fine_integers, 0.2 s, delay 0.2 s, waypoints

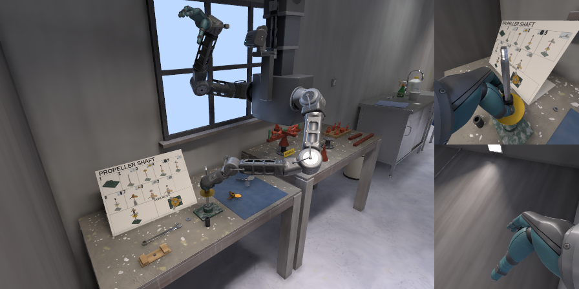R 566 4 936, 70 42 -58, 56 18 81, 96, tips 15 -12 123, 21 106 124, 4 106 125, -13 107 122. L 524 -17 162, -16 -46 -87, -94 34 -1, 14, tips 15 -26 124, 15 -67 126, 7 -45 63, -10 -43 56. Base. Camera 1126 895 851, -55 -74 -37, -79 61 -3
56598,371,93554,13633,20681,11553,9600,1496,-1203,12307,2111,10566,12424,395,10634,12532,-1254,10669,12162,52406,-1726,16218,15402,-22141,4196,1443,1543,-2633,12412,1509,-6656,12559,672,-4495,6310,-1016,-4255,5584,0,0,0

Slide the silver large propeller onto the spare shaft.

56605,379,93558,13631,20714,11499,9600,1492,-1200,12307,2112,10562,12425,393,10631,12533,-1256,10666,12164,54037,2061,18218,15379,-22070,4165,3207,1542,-1393,12415,1506,-7933,12564,613,-4388,7370,-1009,-4011,6550,48,0,0
